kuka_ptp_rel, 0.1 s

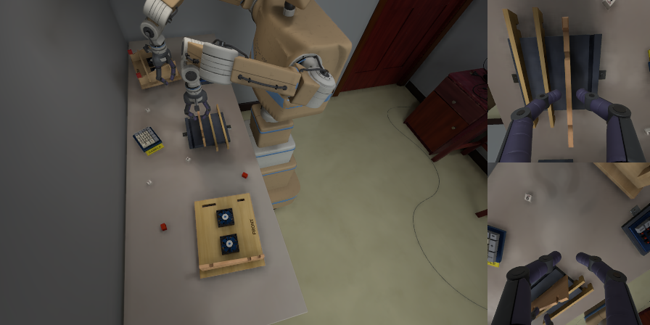R joints 115 3 -124 67 -71 34 -71, 475 -163 162, -1 -4 -100, -72 -69 3, 21, tips 0 -19 146, 0 18 147. L joints 110 -7 -115 86 -65 20 2, 375 37 105, 0 0 -100, 100 -1 0, 21, tips 0 19 146, 0 -18 147. Torso joints 487. Base. Camera 392 740 841, -17 -50 -85, -97 26 4

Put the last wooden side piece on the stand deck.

R: GRIP(20.8)
L: PTP_REL {A1 -1.10, A2 -0.07, A3 -0.62, A4 -0.24, A5 0.52, A6 -0.95, A7 -0.14}
L: GRIP(21.1)
